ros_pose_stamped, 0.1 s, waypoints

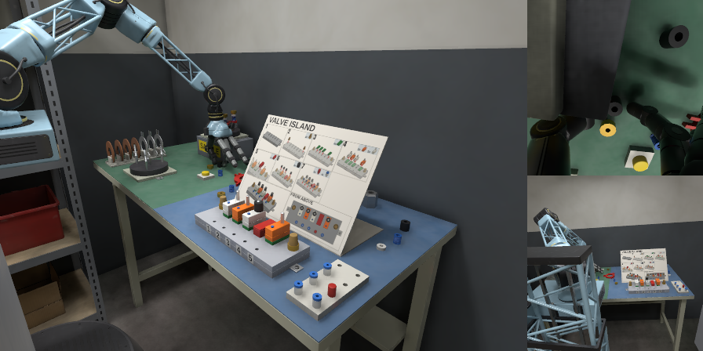R 747 173 26, 1 -5 -100, 25 -97 5, 35, tips 0 -30 176, 30 124 157, 0 28 178, -30 124 157. Base. Camera 150 -1007 443, 54 77 -35, 82 -57 0
pose: {position: {x: 0.7470, y: 0.1730, z: 0.0263}, orientation: {x: 0.992, y: 0.126, z: 0.002, w: 0.023}}
gripper: {position: 0.0349}
thumb: {thumb_x: 0.0000, thumb_y: -0.0303, thumb_z: 0.1758}
index: {index_x: 0.0303, index_y: 0.1244, index_z: 0.1571}
middle: {middle_x: 0.0000, middle_y: 0.0279, middle_z: 0.1779}
ring: {ring_x: -0.0303, ring_y: 0.1245, ring_z: 0.1572}
base: {forward: 0.0000, left: 0.0000, turn_left: 0.000}

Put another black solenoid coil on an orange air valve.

pose: {position: {x: 0.7471, y: 0.1735, z: 0.0237}, orientation: {x: 0.992, y: 0.126, z: 0.002, w: 0.023}}
gripper: {position: 0.0241}
thumb: {thumb_x: 0.0000, thumb_y: -0.0253, thumb_z: 0.1758}
index: {index_x: 0.0303, index_y: 0.1246, index_z: 0.1569}
middle: {middle_x: 0.0000, middle_y: 0.0218, middle_z: 0.1779}
ring: {ring_x: -0.0303, ring_y: 0.1244, ring_z: 0.1573}
base: {forward: 0.0002, left: 0.0000, turn_left: -0.001}
